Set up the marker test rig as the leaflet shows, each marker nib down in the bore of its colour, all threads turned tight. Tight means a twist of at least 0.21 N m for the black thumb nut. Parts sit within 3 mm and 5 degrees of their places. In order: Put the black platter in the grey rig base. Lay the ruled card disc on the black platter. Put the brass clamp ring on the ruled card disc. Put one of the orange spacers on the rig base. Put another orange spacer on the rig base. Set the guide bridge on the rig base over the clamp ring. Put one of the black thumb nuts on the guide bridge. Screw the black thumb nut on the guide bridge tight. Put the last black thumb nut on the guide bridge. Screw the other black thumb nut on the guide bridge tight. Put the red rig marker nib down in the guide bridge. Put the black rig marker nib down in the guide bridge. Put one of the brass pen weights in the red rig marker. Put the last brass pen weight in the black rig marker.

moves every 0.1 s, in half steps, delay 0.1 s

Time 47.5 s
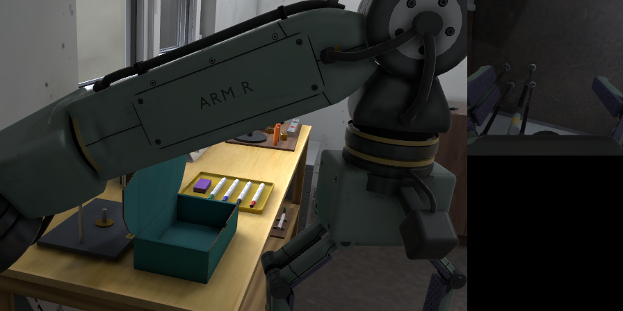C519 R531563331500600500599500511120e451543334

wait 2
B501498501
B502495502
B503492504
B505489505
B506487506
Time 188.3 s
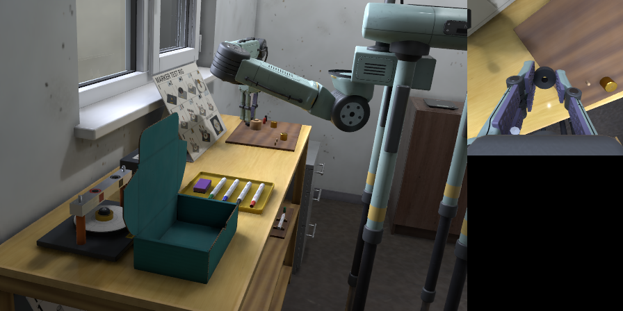C519 R520602672500600500567500574028e501544584

R447488401499460498500e521490390
R446490399499460498500e526494395
R449492400498460499500
R449494400498460501500
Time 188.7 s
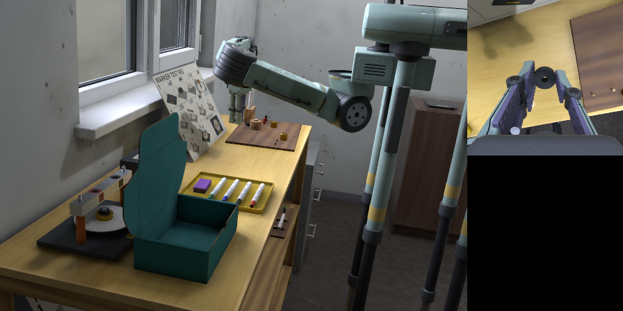C519 R510600652500600501545499589028e505542561

R449494402498462501500
R449494402498460501500e544498415
R449494402498460501500e548496420
R450494404498462501500e549498426
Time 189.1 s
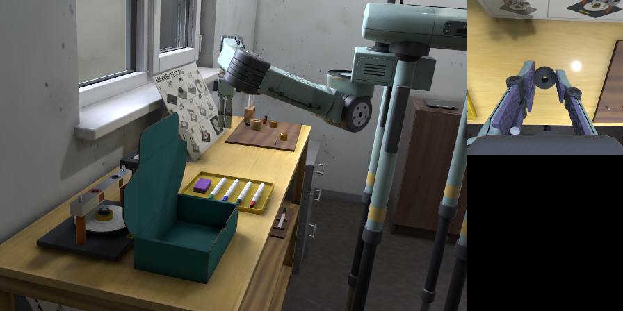C519 R499598631500600500518500598028e513542542

R449494400500460500500e551500431
R452494404500462500500e549500440
R449492402498460501500e549500445
R449492402498460501500e545500454
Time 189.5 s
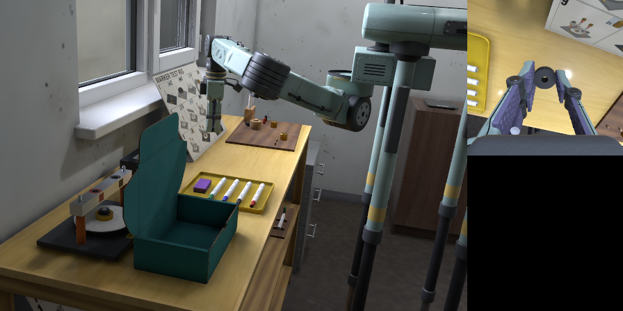C519 R489597611500600501490499599028e524542527

R450492404498462501500e544500458
R451494402500462500500e543500463
R451494402500460500500e539500468
R452494404498460501500e531498477
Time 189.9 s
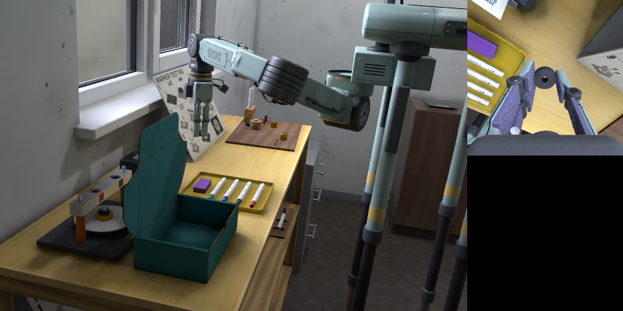C519 R479596591500600501463500593028e533543518

R451494402498460501500e527498480
R452494404498462501500e526498482
R451492402498460501500e520498488
R452492405498462501500e514500492
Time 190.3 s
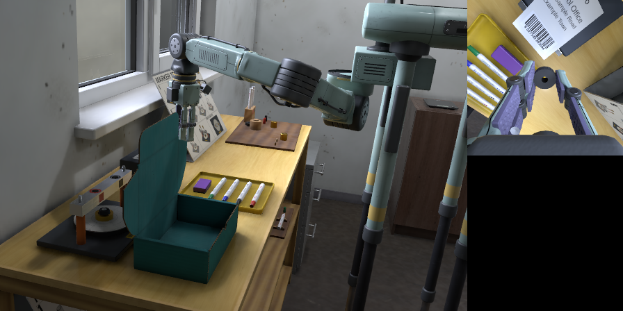C519 R469594571501600500438500579028e539543514

R452492405498462501500e507500496
R449492402499460502500e503500497
R450490404501460502500e500500500
R452492405498462501500e491500507
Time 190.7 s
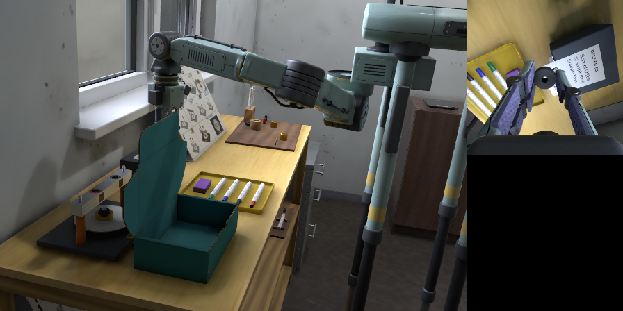C519 R459593550500600500419500558028e541543513

R452492404498462501500e484500511
R452494405498462501500e479502514
R451494408499462502500e472504518
R456498417499466502500e466508520
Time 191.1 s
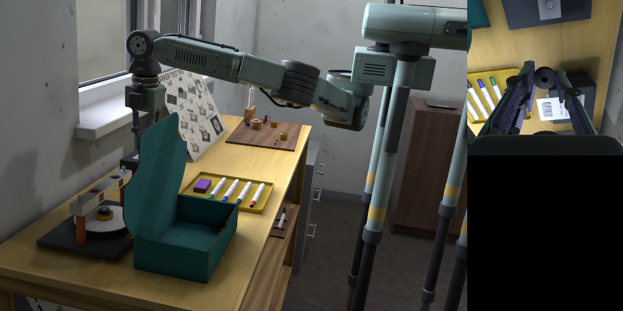C519 R450591530501600501406501534028e537543515

R464502431498472501500e471508521
R474506451498480501500
R483508469498486501500
R490506488
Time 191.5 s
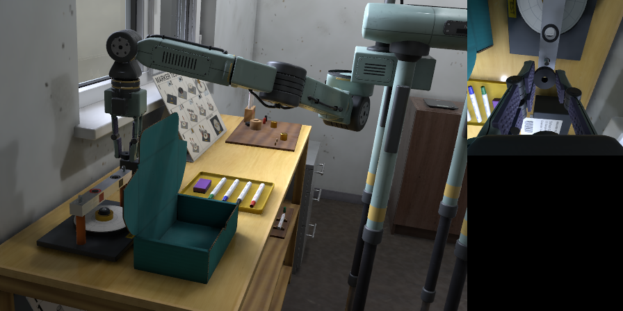C519 R443591515501600501401501513028e531545519

hold
hold
hold
hold
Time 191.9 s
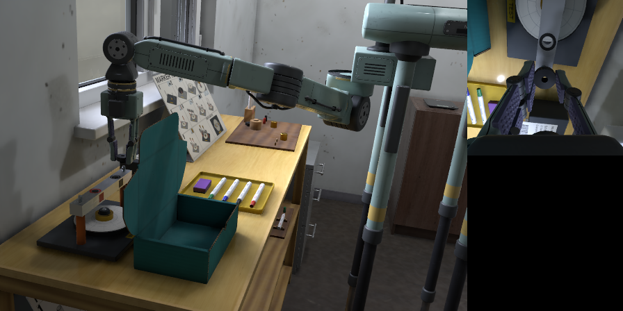C519 R441592514500600500401500510028e530546520

R502504499
R502508501501500502500
R502512499
R502512499
R500512500
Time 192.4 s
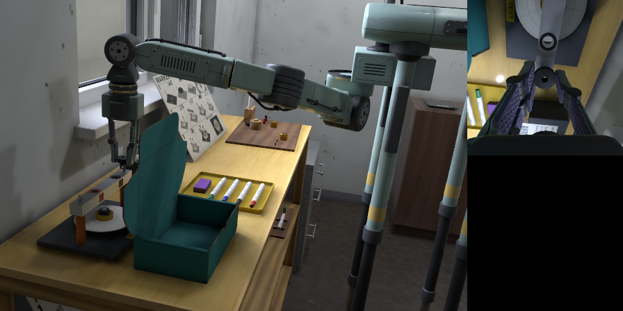C519 R442593514500600500401500510028e531546518

R500512500
R500512500
R500500500
hold
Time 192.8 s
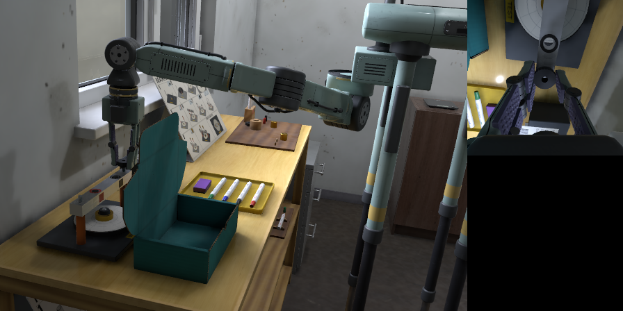C519 R442595514500600500401500510028e531548518

hold
hold
hold
hold
hold
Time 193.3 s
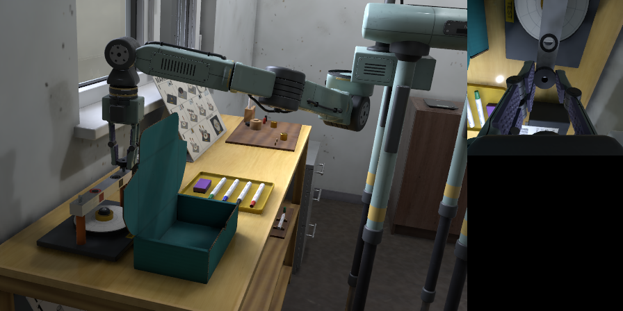C519 R442595514500600500401500510028e531547518

hold
R499500502
R498500501
hold
R498502499
R499502498
hold
R501502498
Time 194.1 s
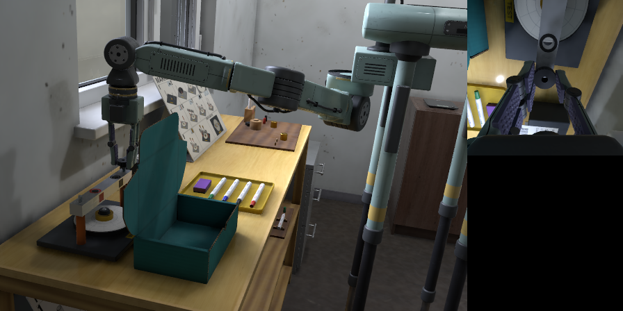C519 R442594514500600500401500511028e531547518

hold
R502500499
R501500502
R501500504
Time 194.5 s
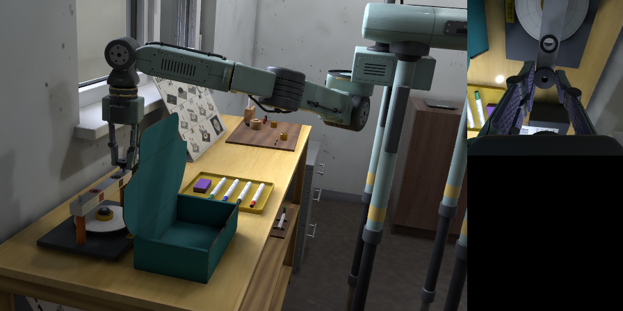C519 R442595513500600500401500510028e531548518

R499500502
hold
R498502501
R499504498
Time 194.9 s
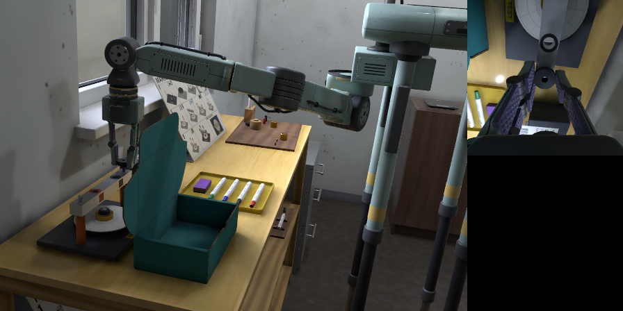C519 R442595514500600500401500510028e531547518

R499508498
R500512500
R498512501
hold
R498500501
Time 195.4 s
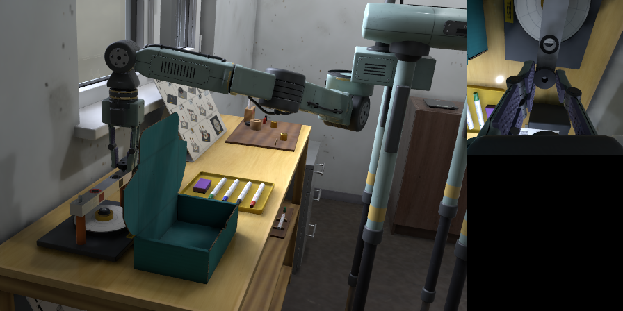C519 R442596513500600500401500510028e531548517

hold
hold
R498500501500544500500
R500500500500588500500e498506499
R500500500500612500500
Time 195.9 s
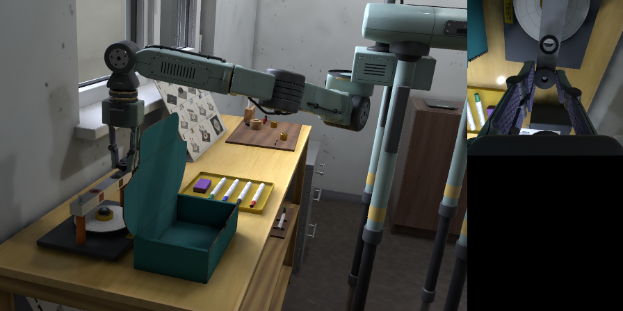C519 R442597514500600500402500520028e531549518

R500500500500612500500e500502500
R500500500500612500500
R500500500500610500500
R500500500500610500500e499506498
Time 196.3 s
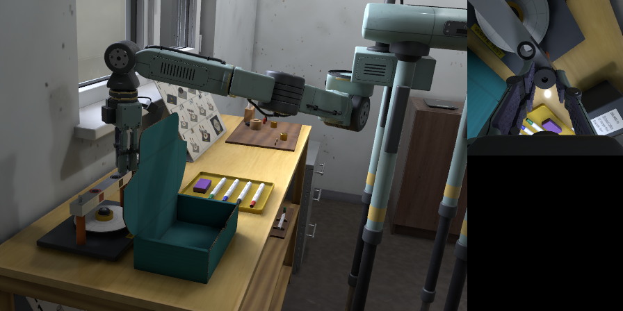C519 R442597514500600500446500584028e531550517

R500500500500610500500
R500500500500612500500e500500500
R498500501500612500500
R498500501500610500500
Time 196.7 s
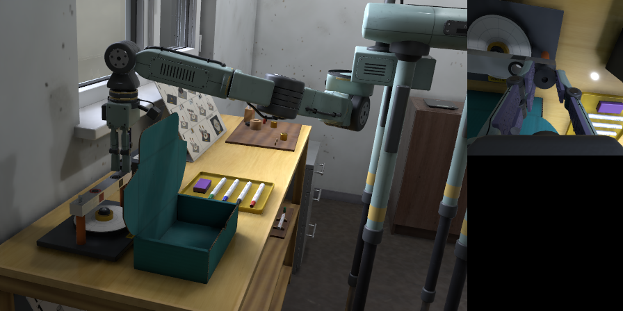C519 R442597514500600500511500599028e531551517

R498500501500610500500e498504501
R498500501500614500500
R498500501500610500500
R498500501502610499500e499500502
